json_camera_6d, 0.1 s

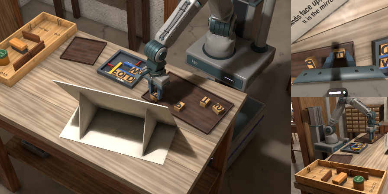R 42 -14 1682, 2 70 71, -70 -50 51, 37. Camera 1224, -2 -70 -71
{"arm": {"position": [0.042, -0.014, 1.682], "rotation": [-0.716, 0.506, -0.481, -0.698, -0.502, 0.511], "gripper": 0.037}}

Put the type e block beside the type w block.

{"arm": {"position": [0.042, -0.019, 1.677], "rotation": [-0.716, 0.505, -0.482, -0.698, -0.502, 0.511], "gripper": 0.000}}
